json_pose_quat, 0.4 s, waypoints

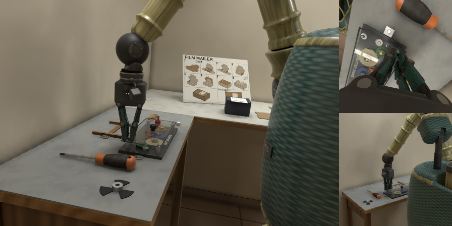R 562 -76 51, -1 0 -100, 100 10 -1, 8. Base. Camera 405 589 293, 7 -97 -25, -99 -9 9
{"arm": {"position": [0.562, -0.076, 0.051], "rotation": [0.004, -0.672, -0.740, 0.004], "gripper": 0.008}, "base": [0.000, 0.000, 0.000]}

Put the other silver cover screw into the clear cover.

{"arm": {"position": [0.570, -0.075, 0.052], "rotation": [0.001, -0.445, -0.896, 0.004], "gripper": 0.018}}
